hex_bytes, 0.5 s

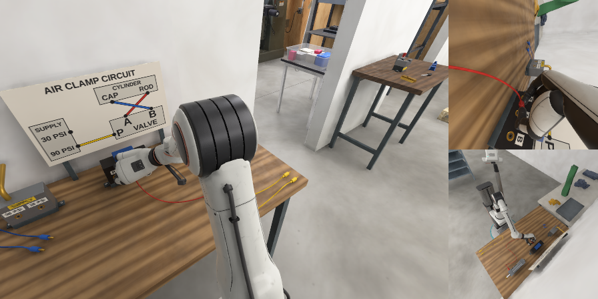R -368 613 613, -46 63 63, -80 0 -59, 1, tips 25 50 155, 26 80 157, 9 63 92, -14 60 82, -30 58 74. Base. Camera 1558, 0 63 78, 100 0 0

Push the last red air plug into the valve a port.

8447FC8A27ED814805FFF800800800800800800800800800800800800800800800800800800
